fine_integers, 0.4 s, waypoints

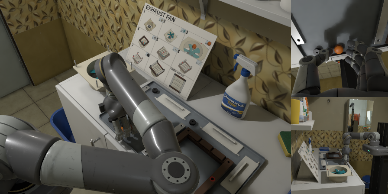R 415 9 36, -2 -6 -100, -34 -94 6, 40, tips 0 -33 176, 30 31 178, 0 31 178, -30 31 178. Camera 26 -464 809, 53 47 -71, 65 -76 -2
41520,872,3606,30353,-5288,-176,4006,0,-3267,17555,3034,3090,17766,0,3068,17777,-3034,3112,17759

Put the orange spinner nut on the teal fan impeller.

41573,877,2663,30364,-5290,-123,3949,0,-3262,17626,3034,3016,17772,0,3087,17785,-3034,3159,17765
